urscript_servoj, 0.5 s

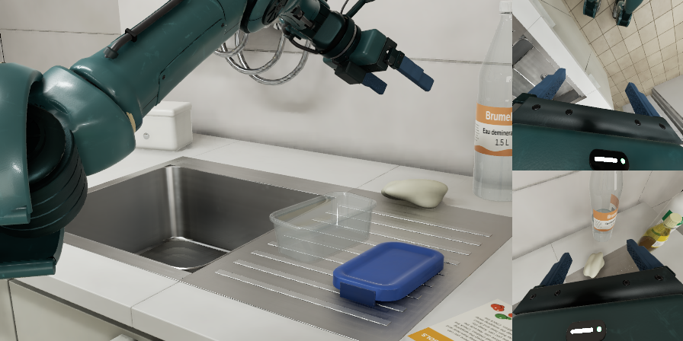R joints -48 137 8 53 -90 53 67, 549 -715 213, 22 -78 -59, -90 -39 18, 101. L joints 117 6 -71 84 -64 112 -92, 351 -32 312, 0 0 -100, 0 100 0, 110. Torso joints 392. Camera -537 -361 415, 95 -10 -29, -12 -99 -4
servoj([-0.8300, 2.3844, 0.1327, 0.9268, -1.5772, 0.9257, 1.1716]) # right
rq_move(21) # right
servoj([2.0339, 0.0995, -1.2321, 1.4671, -1.1156, 1.9631, -1.6001]) # left
rq_move(0) # left
set_torso([0.392])

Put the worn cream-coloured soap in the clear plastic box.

servoj([-0.9517, 2.4017, 0.1641, 0.7809, -1.5585, 0.8802, 1.3569]) # right
servoj([2.0336, 0.0990, -1.2323, 1.4660, -1.1151, 1.9635, -1.6004]) # left
